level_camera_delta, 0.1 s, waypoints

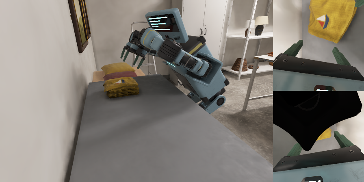R -79 256 1170, -40 79 -47, -83 -53 -19, 102. L -50 255 1047, -51 83 -21, 82 54 16, 102. Base. Camera 483, -2 41 91, 100 6 0

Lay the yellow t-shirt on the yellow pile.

R481489496501500494507 L480488496500500501506 B500500500
